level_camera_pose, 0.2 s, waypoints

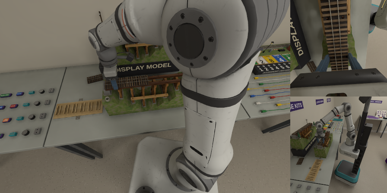R -143 463 390, 0 100 0, 14 0 -99, 58. Base. Head 10 57. Camera 672, 0 84 55, 100 0 0
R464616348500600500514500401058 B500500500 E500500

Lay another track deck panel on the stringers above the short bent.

R464617348500600500514500401050
